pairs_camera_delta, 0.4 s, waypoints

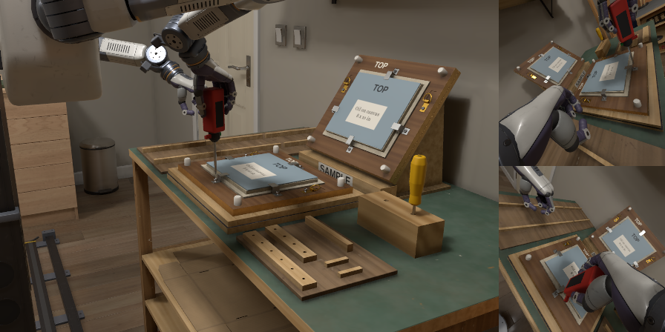R -96 -137 1292, 0 96 29, 62 -23 75, 35, tips 16 23 124, 20 74 125, 4 73 125, -12 72 121, -27 68 110. L -156 -150 1569, 19 97 13, -89 12 43, 5, tips 17 -33 106, 18 -61 108, 6 -43 74, -9 -40 65, -22 -39 59. Base. Camera 493, 0 -95 -30

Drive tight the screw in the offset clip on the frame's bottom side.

R: position x=+0 y=+8 z=+2 rotation rx=+0.1 ry=-0.1 rz=+0.0 grip=-15 thumb thumb_x=+2 thumb_y=+45 thumb_z=-22 index index_x=+0 index_y=-28 index_z=-9 middle middle_x=+0 middle_y=-14 middle_z=-5 ring ring_x=+1 ring_y=-7 ring_z=-2 little little_x=+0 little_y=+0 little_z=+0 | L: position x=-1 y=+1 z=-1 rotation rx=+0.0 ry=-0.4 rz=-0.3 grip=+1 thumb thumb_x=+0 thumb_y=+0 thumb_z=+0 index index_x=+0 index_y=+1 index_z=+0 middle middle_x=+0 middle_y=+0 middle_z=-1 ring ring_x=+0 ring_y=+0 ring_z=+0 little little_x=+0 little_y=+0 little_z=-1 | base forward=+0 left=-1 turn_left=+0.0
